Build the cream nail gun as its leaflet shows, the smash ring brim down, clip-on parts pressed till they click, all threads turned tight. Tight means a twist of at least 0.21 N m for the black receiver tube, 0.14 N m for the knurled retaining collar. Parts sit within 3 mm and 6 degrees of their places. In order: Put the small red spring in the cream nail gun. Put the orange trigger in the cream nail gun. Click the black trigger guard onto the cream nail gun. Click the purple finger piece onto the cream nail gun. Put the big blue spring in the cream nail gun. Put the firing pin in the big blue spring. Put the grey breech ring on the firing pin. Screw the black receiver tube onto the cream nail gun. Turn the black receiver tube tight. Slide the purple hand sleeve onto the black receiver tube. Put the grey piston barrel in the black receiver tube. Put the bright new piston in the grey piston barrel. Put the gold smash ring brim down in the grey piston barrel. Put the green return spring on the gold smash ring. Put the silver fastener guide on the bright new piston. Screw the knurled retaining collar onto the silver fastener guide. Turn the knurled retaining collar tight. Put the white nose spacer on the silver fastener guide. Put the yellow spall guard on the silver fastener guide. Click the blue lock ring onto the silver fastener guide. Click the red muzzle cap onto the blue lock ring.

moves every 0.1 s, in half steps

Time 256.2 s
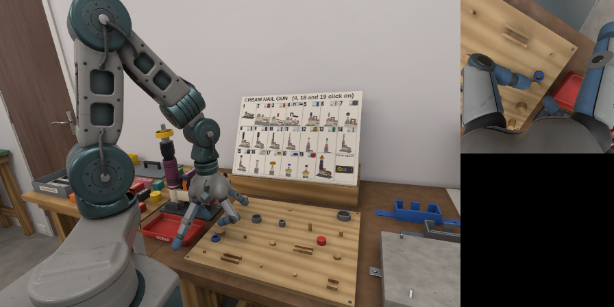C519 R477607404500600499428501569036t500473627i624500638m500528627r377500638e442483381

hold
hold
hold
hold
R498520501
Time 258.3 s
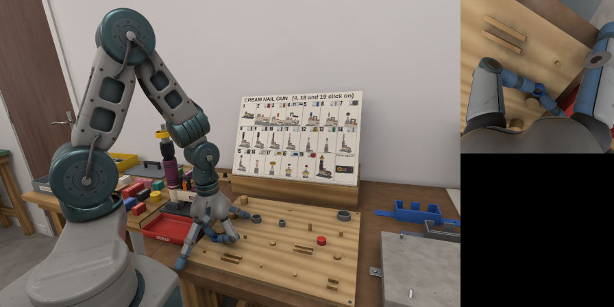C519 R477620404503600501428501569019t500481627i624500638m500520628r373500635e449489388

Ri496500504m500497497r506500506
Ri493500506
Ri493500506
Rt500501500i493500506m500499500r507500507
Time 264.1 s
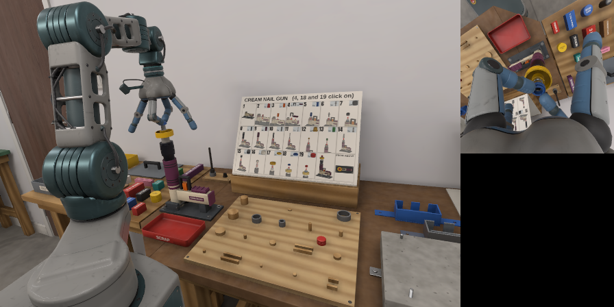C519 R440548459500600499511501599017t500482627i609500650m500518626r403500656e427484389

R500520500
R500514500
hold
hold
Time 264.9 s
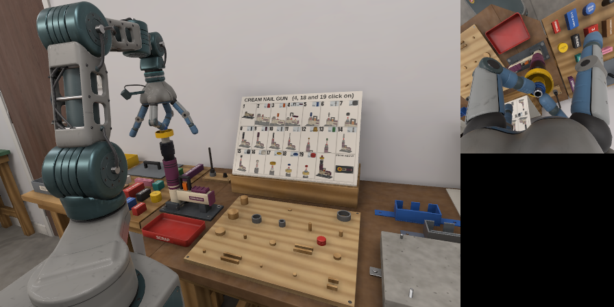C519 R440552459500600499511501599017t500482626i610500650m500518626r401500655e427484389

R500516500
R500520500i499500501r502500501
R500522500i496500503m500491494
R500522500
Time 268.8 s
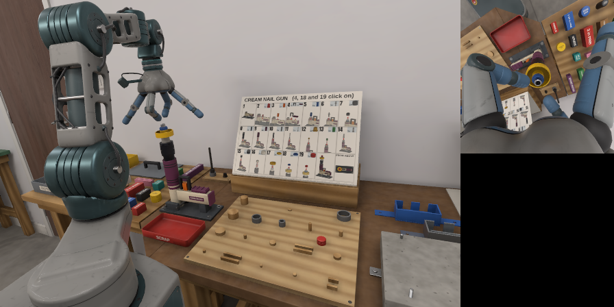C519 R440543459500600499511501599044t500468635i622500640m500531633r378500640e427484389

Rt500447525i474500516m500554526r526500517
Rt500450510i477500513m500547513r523500513
Ri486500507
Rt500488498m500516498r507500503
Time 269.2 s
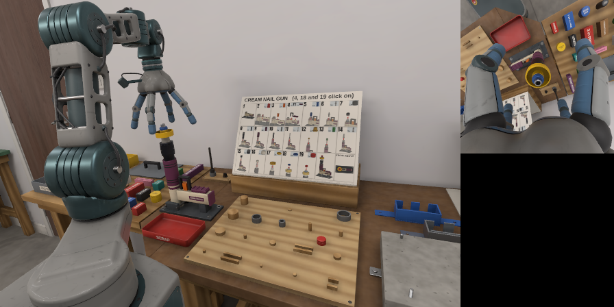C519 R440543459500600499511501599157t500410658i596500657m500586659r404500656e427484389

hold
hold
R505480497t500512500i487500500m500489499r513500500e493502504
R513460493m500488500e490502503
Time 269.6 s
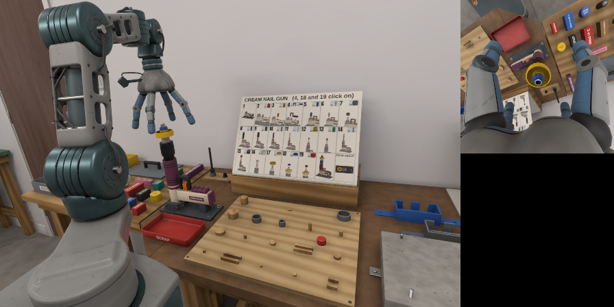C519 R440542459500600499510501599160t500410658i591500658m500591658r409500658e427484389

R526458483t500511500i489500500m500489500r511500500
R544468472t500511499i489500499m500489499r510500499
R569484457t500511500i489500500m500489500r511500500
R585500445t500511500i489500500m500489500r511500500
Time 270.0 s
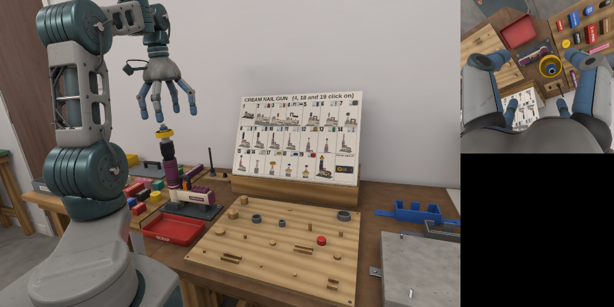C519 R449535453500600499511501599130t500426657i575500658m500575658r424500658e429483386

R590516441498502501500t500512500i488500500m500488500r512500500
R591528443t500512500i488500500m500489500r511500500
R591536443t500512500i489500500m500489500r511500500e531496467
R589538444t500512500i488500500m500489500r511500500e531496469
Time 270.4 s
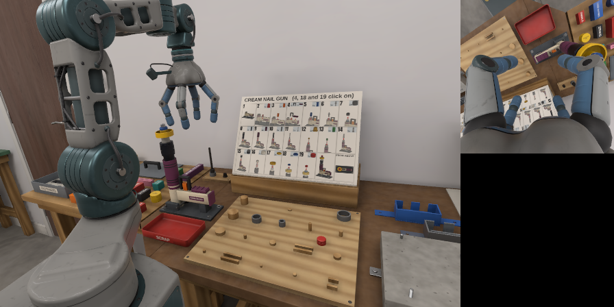C519 R468541441499600498511502599102t500441658i562500658m500562658r438500658e434482379

R590540441t500512500i488500500m500488500r512500500
R587546444500502500500t500512500i488500500m500488500r512500500
R585546445t500512500i488500500m500488500r512500500
R587546444t500512500i488500500m500488500r512500500
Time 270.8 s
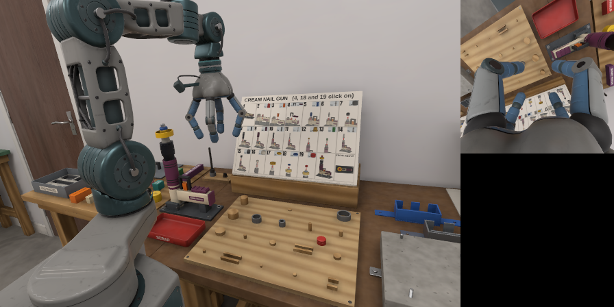C519 R487550429499600499512501599073t500456658i548500658m500548658r451500658e440481375

R587546444t500512500i487500500m500487500r513500500
R587546444t500512500i487500500m500487500r513500500
R587546444t500506500i487500500m500487500r513500500
R587548444499502498500t500506500i494500500m500494500r508500500
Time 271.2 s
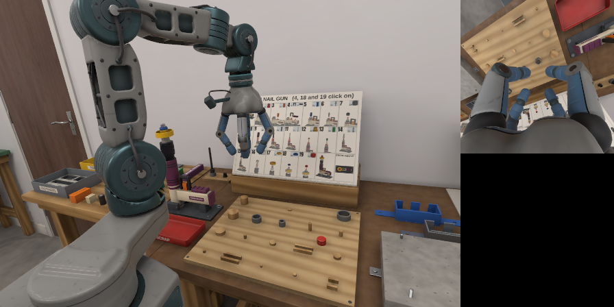C519 R505560417499600499512501599044t500470658i533500658m500533658r466500658e449481375

R585548447i494500500m500494500r506500500
R583548445t500503499i496500498m500495498r504500498
R583550445t500507497i488500496m500488496r511500496
R583552447t500501500i498500500m500498500r502500500
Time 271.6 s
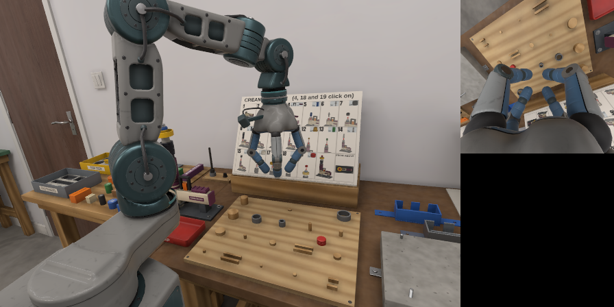C519 R523571405499600499513502599031t500475657i525500656m500525656r474500656e462482376

R582558450t500498501i501500501
R576566451
R565576458
R553584467
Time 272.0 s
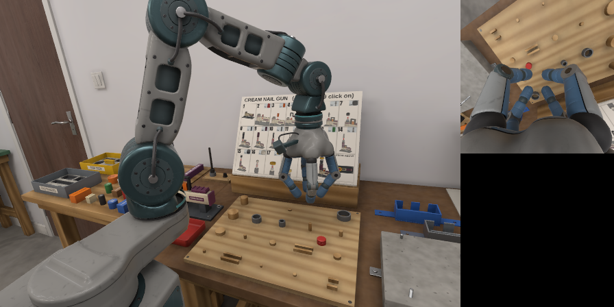C519 R539585395499600499513502599033t500473657i526500657m500526657r474500657e479486375

R536582478
R520574489501502498500
R505556497
R500536500
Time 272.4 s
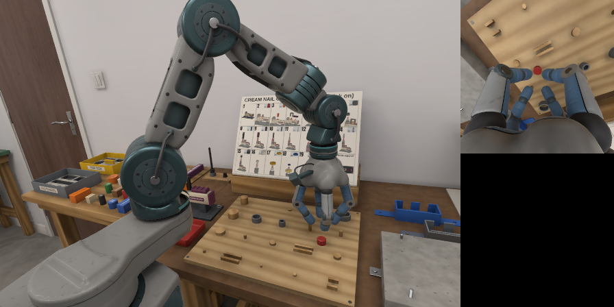C519 R544600391499600499513501599033t500473657i526500657m500526657r474500657e490490376

R499518502
hold
hold
hold
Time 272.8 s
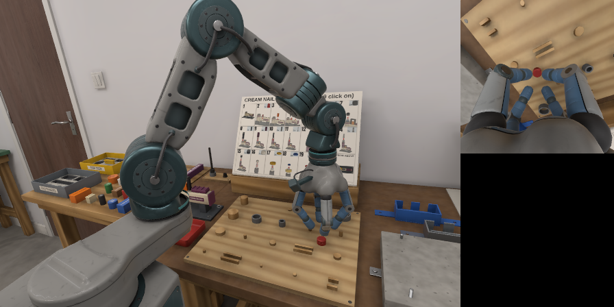C519 R544602392500600499513501599033t500473657i526500657m500526657r474500657e491491376

R498516499
R498532499e511514510
R498538499
R498534501t500505500i496500500m500495500r505500500
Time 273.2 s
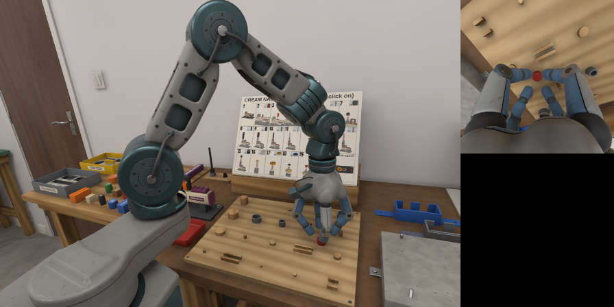C519 R544608392499600499513501599033t500473657i526500657m500526657r474500657e493493378

R499528498
R501522498t500505500i496500500m500495500r505500500
R500512500t500505500i496500500m500495500r505500500
Rt500505500i496500500m500495500r505500500
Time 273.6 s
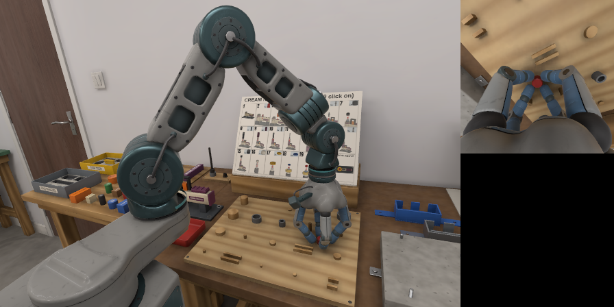C519 R544613391500600499513501599022t500479658i522500657m500520658r480500658e496495378

Rt500505500i496500500m500495500r505500500
Rt500500499i495500500m500499500r501500500
Rt500504498i496500498m500495497r505500497
Rt500508496i490500495m500488494r512500494
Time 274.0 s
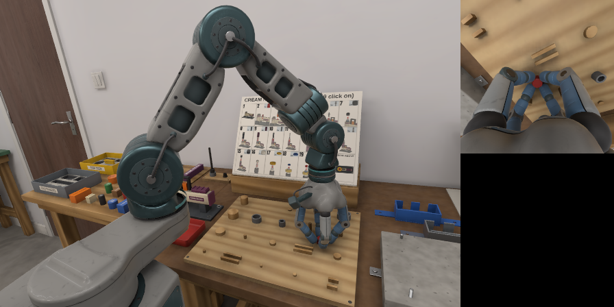C519 R544612391500600499513501599019t500481657i519500658m500519658r481500658e496495378

Rt500512495i485500492m500483491r517500491
R500486500t500509496i488500494m500486493r513500494
R497462503
R484436510
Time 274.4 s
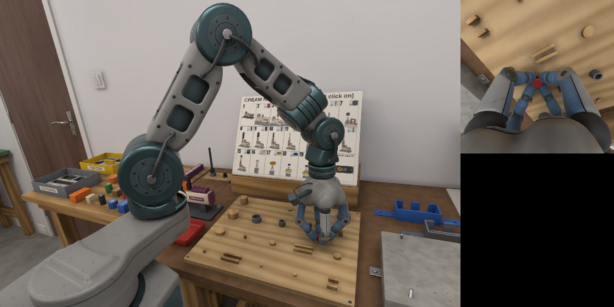C519 R544609392500600499514501599016t500483657i518500657m500518657r483500657e494493378

R468416521i488500494m500486493r513500493
R450410532t500510495i486500493m500484492r515500492
R435418542t500511495i484500492m500482491r517500491
R426428548t500511494i483500491m500481490r518500491
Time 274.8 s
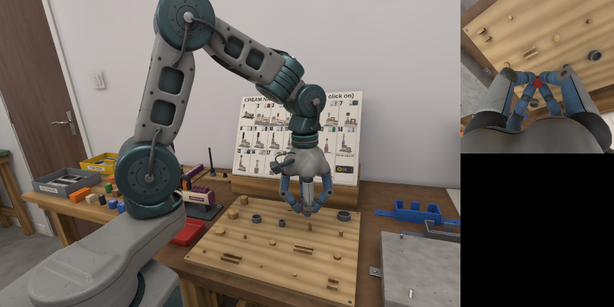C519 R534591398500600499514501599016t500483657i518500657m500518657r483500657e477486378

R421432552499500502500
R419434552
R419436552
R419436552
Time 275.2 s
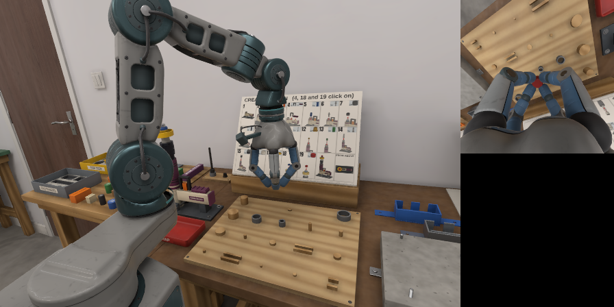C519 R517577408500600499514501599016t500483657i518500657m500518657r483500657e460482377

R419436554
R417438555
R417438555
R417438553
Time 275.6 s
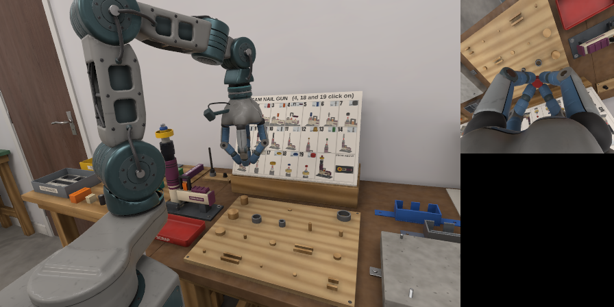C519 R500564420500600499514501599016t500483657i518500657m500518657r483500657e446481375

R417438553
R417438555
R419438554
R419440554
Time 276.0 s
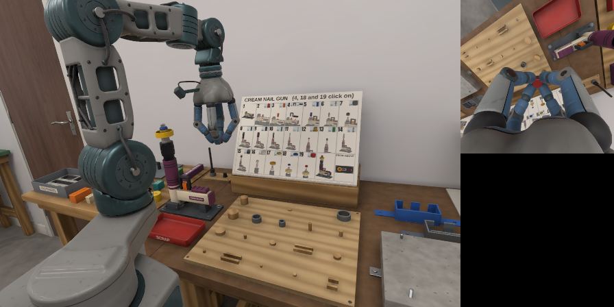C519 R483551431500600499514501599016t500483657i518500657m500518657r483500657e438481375

R417440555
R415442555
R415444555
R416446557
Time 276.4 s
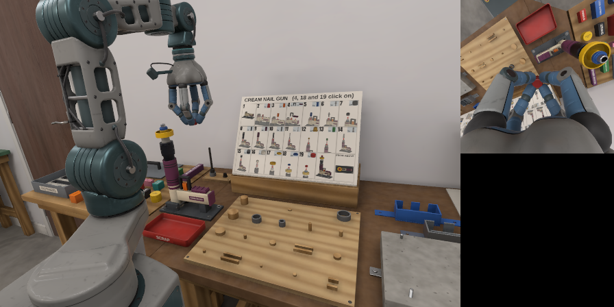C519 R465538442499600499514501599016t500483657i518500657m500518657r483500657e435481378

R416448557
R418456557
R419468554
R431482545
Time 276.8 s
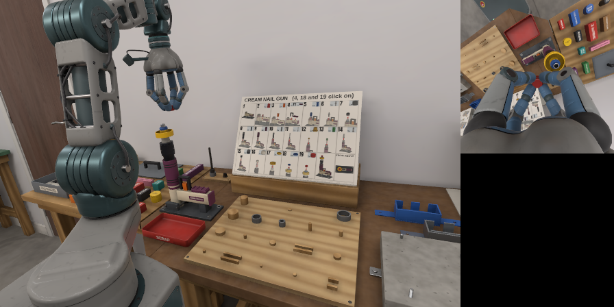C519 R448529454500600498514502599016t500483657i518500657m500518657r483500657e432483387

R447496535
R465508524
R483518513
R495518503
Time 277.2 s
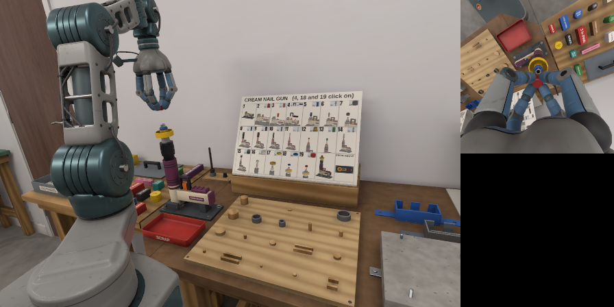C519 R439530459500600498514502599016t500483657i518500657m500518657r483500657e430484391

hold
hold
hold
hold
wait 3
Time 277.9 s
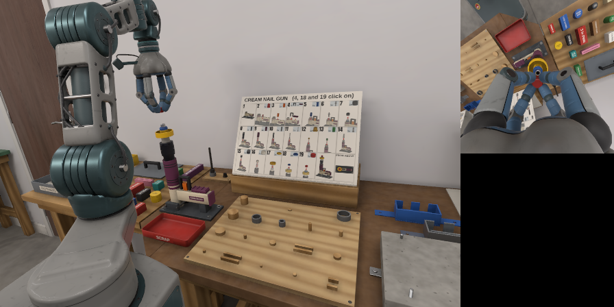C519 R439531459499600499514501599016t500483657i518500657m500518657r483500657e429484390

R501516502t500510495i483500490r518500490
R502530501
R502536501
R501532502
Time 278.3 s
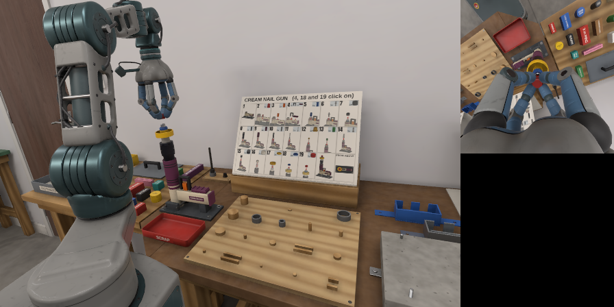C519 R440537459499600499513501599016t500483657i518500656m500518657r483500657e429484390

R500524500e485502500
R500520500e478504502
R498518501e467508509
R500518500e463510510
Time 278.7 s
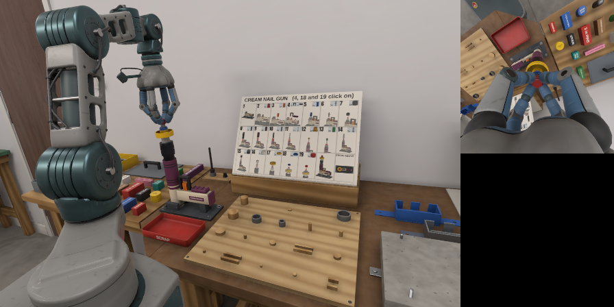C519 R440541459499600499514501599016t500483657i518500656m500518657r483500657e424485391

R499514498e476506504
Re491500498
hold
hold
